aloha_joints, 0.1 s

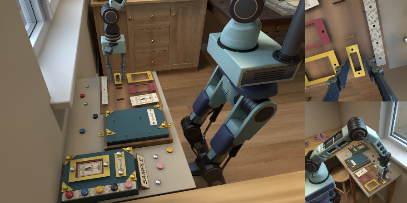R joints 37 49 19 104 -28 32 -88, 484 -182 31, 0 0 -100, 100 -2 0, 41. Torso joints 407. Base. Camera 509 729 632, -16 -75 -65, -98 21 0
[0.643, 0.850, 0.338, 1.808, -0.485, 0.564, -1.543, 0.30, 0.407, 0.000, 0.000, 0.000]

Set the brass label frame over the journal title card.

[0.643, 0.851, 0.339, 1.807, -0.484, 0.564, -1.543, 0.19, 0.407, 0.000, 0.000, 0.000]
